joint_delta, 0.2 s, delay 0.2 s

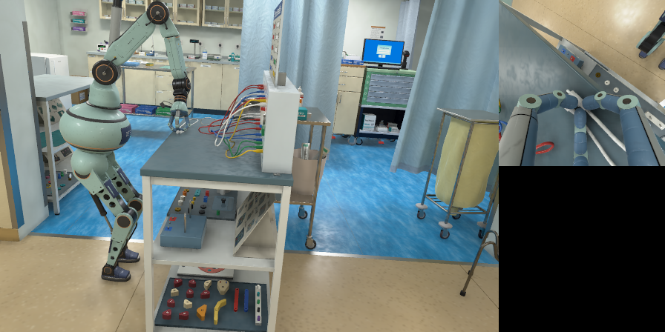R joints -9 27 132 -69 39 -18, 335 -83 867, 4 -57 -82, -3 82 -57, 9, tips 0 -15 133, 9 4 133, -12 4 131. Torso joints 274. Base. Camera 668 -1878 1336, 2 94 -33, 100 1 7

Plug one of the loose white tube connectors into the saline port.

R500488499520509475491t500511494i488494489m513495492 B500500500
